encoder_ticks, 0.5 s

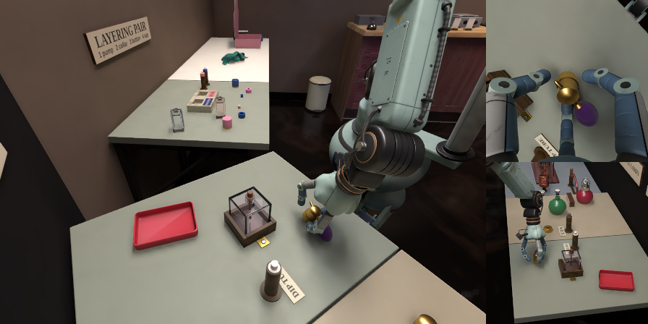R joints -31 24 113 -34 51 -46, 365 133 30, 2 -40 -92, -22 90 -39, 49, tips 0 -34 146, 28 16 146, -28 16 146. Torso joints 192. Base. Camera 717 380 473, -43 -68 -59, -85 53 0
1695,2326,3333,1659,2626,1529,49,0,-34,146,28,16,146,-28,16,146,192,0,0,2048

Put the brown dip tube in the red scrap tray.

1681,2232,3294,1736,2723,1518,69,0,-43,146,37,21,146,-37,22,146,192,0,0,2048
